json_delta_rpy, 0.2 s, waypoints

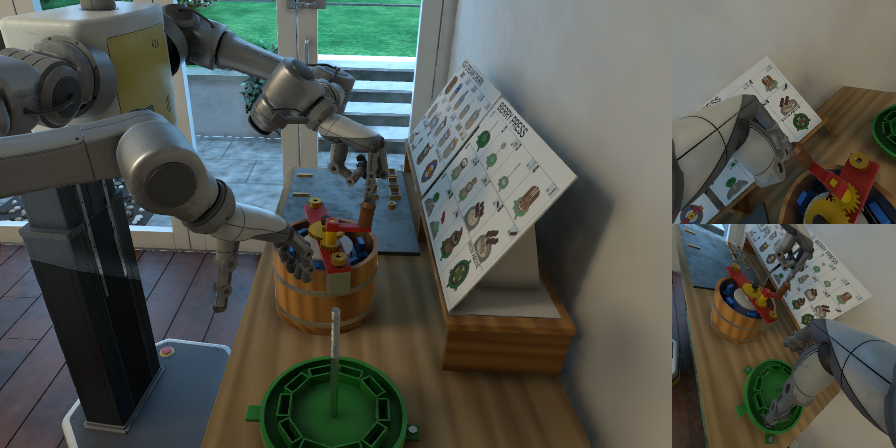R 461 -409 1056, 0 0 -100, 68 73 0, 104, tips 9 -10 133, 25 112 135, 6 113 135, -11 113 131. L 586 -139 1076, 22 -11 -97, -96 17 -24, 0, tips 22 -48 87, 19 -52 135, 6 -47 80, -11 -43 71. Base. Camera 637 -931 1463, -11 86 -50, 99 14 2

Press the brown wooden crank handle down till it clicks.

{"right": {"position": {"x": 0.0, "y": 0.0, "z": -0.2}, "thumb": {"thumb_x": 0.0, "thumb_y": 0.1, "thumb_z": 0.0}, "index": {"index_x": 0.0, "index_y": -0.1, "index_z": 0.0}, "middle": {"middle_x": 0.0, "middle_y": -0.1, "middle_z": 0.0}, "ring": {"ring_x": 0.0, "ring_y": -0.1, "ring_z": 0.0}}, "left": {"position": {"x": -0.2, "y": -0.2, "z": -8.9}, "rotation": {"roll": 0.1, "pitch": 0.2, "yaw": 0.0}, "thumb": {"thumb_x": 0.4, "thumb_y": 0.2, "thumb_z": 0.0}, "index": {"index_x": 0.1, "index_y": 1.5, "index_z": -0.1}, "middle": {"middle_x": 0.0, "middle_y": 0.0, "middle_z": -0.1}, "ring": {"ring_x": 0.0, "ring_y": 0.0, "ring_z": -0.1}}, "base": {"forward": 0.1, "left": 0.0, "turn_left": 0.0}}
